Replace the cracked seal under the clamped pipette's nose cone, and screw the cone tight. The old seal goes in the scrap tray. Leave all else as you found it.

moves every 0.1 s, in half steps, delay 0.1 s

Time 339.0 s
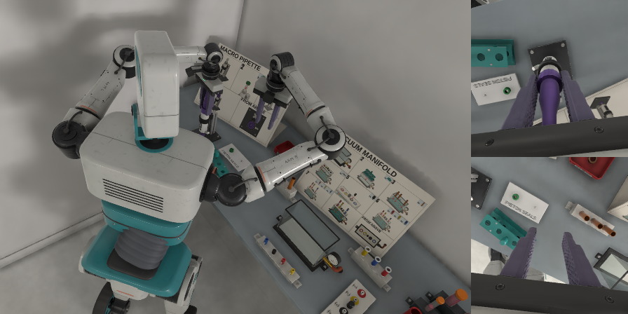C547 R565721496500600500586500449041e598671431 L511746534500600500453500588036e443677504

L506500501501606498500
L506500501501608498500
L506500501500608500500
L507500499501606498500
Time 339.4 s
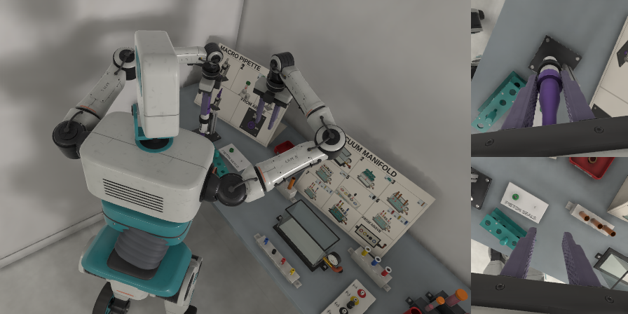C547 R565721496500600500586500449041e598671431 L511746534500600500532500595036e442680505

L507500499501606498500
L505500498500584500500
L505500498501540498500
L505500498501510498500
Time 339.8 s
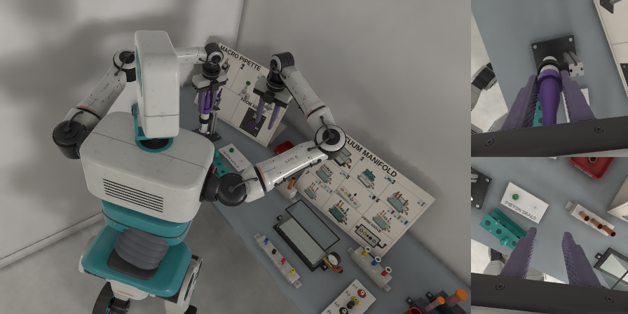C547 R565721496500600500586500449041e598671431 L511746534500600500584500555036e443682506

hold
hold
L505500498500528500500
L504500497500556500500
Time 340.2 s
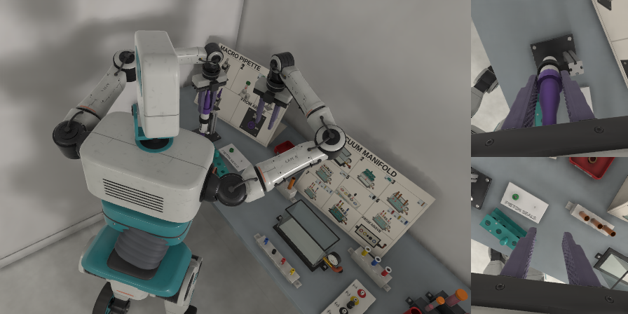C547 R565721496500600500586500449041e598671431 L511746534499600500586500551036e442682506

L504500497501564498500
L504500497500566500500
L504500497500568500500
L504500497500564500500
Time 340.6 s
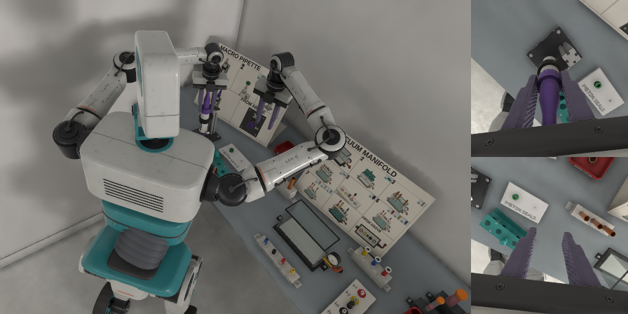C547 R565721496500600500586500449041e598671431 L512746534500600500600500506036e443683506

L503500499500542500500
L503500499498518499500
hold
hold
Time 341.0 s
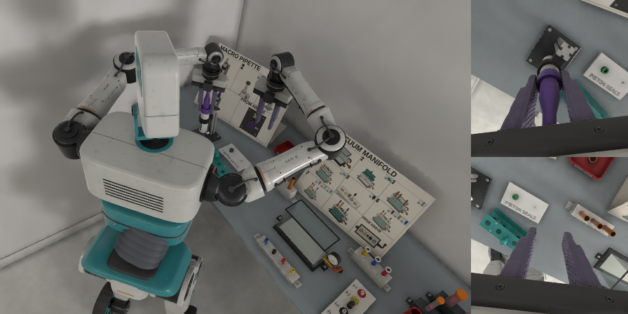C547 R565721496500600500586500449041e598671431 L512746534500600500599500483037e443684506

L503500499500502500523
hold
hold
hold
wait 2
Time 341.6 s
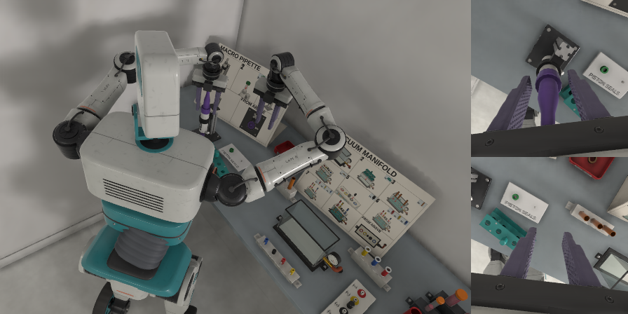C547 R565721496500600500586500449041e598671431 L512746534500600500598500482060e443684506

L498496499
L500472500
L500444500
L501422498
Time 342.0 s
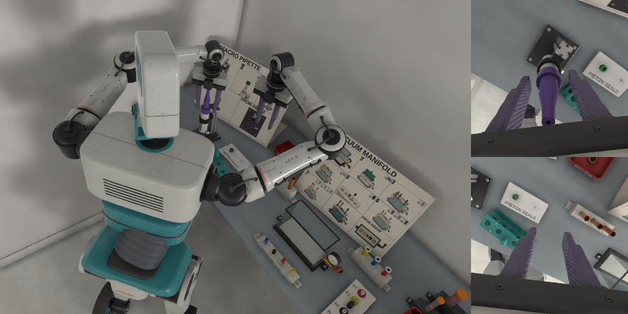C547 R565721496500600500586500449041e598671431 L512742534500600500598500482060e443683506

L500410500
L500404500
L500408500
L500422500
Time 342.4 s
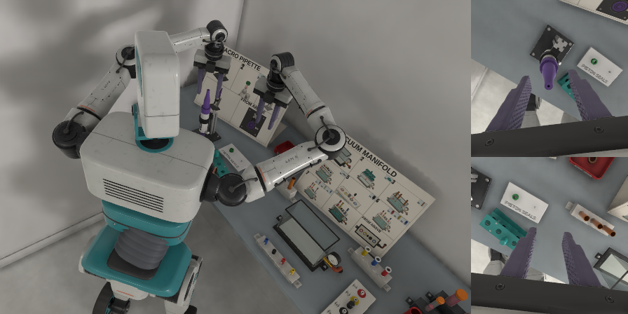C547 R565721496500600500586500449041e598671431 L512722534500600500598500482060e447674501

L500442500
L500468500
hold
hold
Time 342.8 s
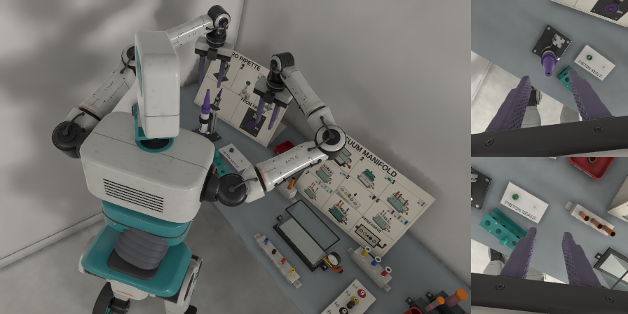C547 R565721496500600500586500449041e598671431 L512711534500600499598500482060e453669496

hold
hold
hold
hold
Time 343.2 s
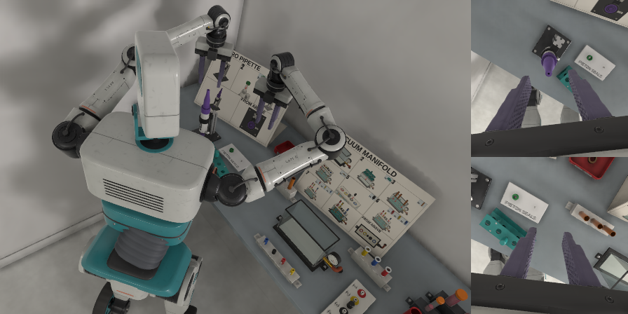C547 R565721496500600500586500449041e598671431 L512711534500600500598500482060e453669495

hold
hold
hold
hold
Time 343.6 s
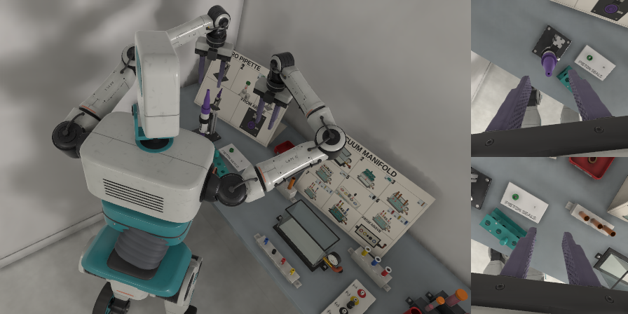C547 R565721496500600500586500449041e598671431 L512711534500600500598500482060e453669495

done
